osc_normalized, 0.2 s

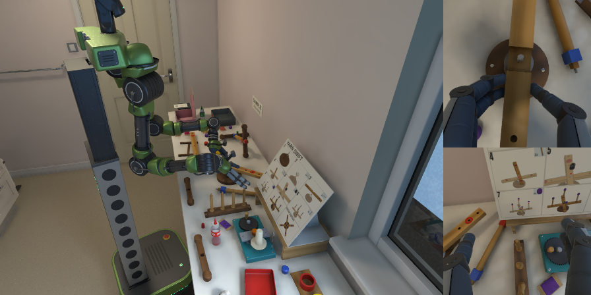R 416 -416 222, 73 -23 -64, -31 -95 0, 126, tips 0 -75 146, 12 74 147, -12 74 147. L 492 -113 86, 21 -40 -89, -89 -46 0, 31, tips 0 25 145, 12 -23 146, -12 -23 146. Base. Camera -175 -1276 996, 42 75 -51, 86 -50 -2

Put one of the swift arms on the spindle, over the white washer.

[0.000, 0.000, 0.000, 0.000, 0.000, 0.000, -1.00, 0.000, 0.000, 0.000, 0.000, 0.000, 0.000, 0.000, 0.000, 0.000, 0.000, 0.000, 0.000, 0.000, 0.000, 0.000, 0.46, 0.000, 0.013, 0.002, 0.000, -0.027, 0.001, 0.000, -0.027, 0.002, 0.000, 0.000, 0.000]
